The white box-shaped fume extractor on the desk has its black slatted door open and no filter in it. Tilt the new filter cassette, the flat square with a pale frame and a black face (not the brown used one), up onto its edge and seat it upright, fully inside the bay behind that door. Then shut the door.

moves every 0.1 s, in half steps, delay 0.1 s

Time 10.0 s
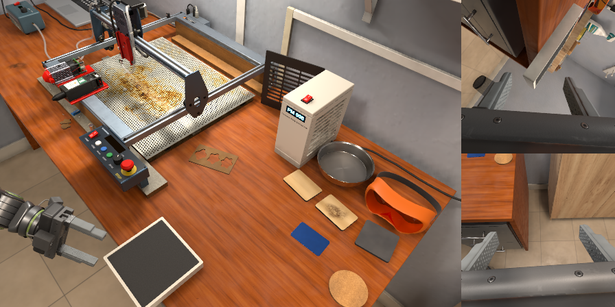C547 R512623218553568550572495431110e411598187 L433672337592531475538414534070e352590341

L498502501
hold
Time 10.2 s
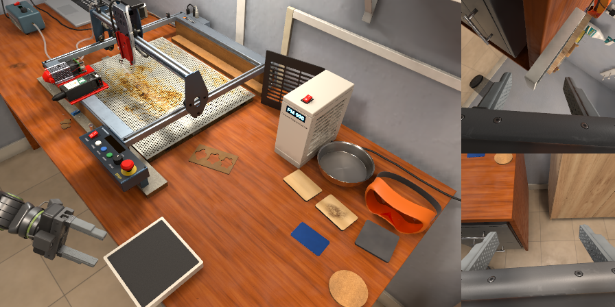C547 R512623218553568550572495431110e411598187 L433673337592531475538414535070e352590341

hold
L504502500
L512504498
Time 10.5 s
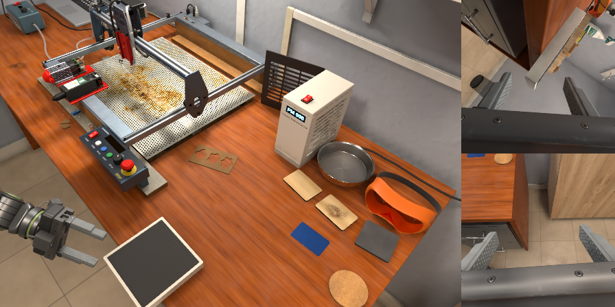C547 R511623218553568550572495431110e411598187 L433673337592531475538414535070e352590342

L524508494
L534510491
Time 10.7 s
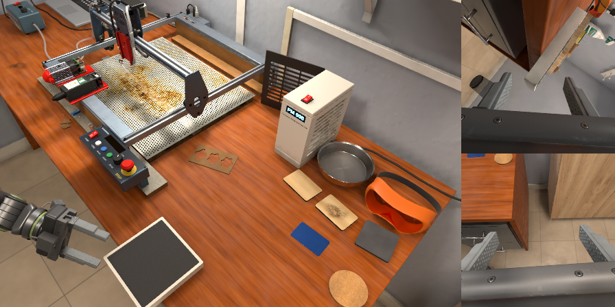C547 R511623218553568550572495431110e411598187 L436674336592531475538414535070e354592341

L540510490
L537510490
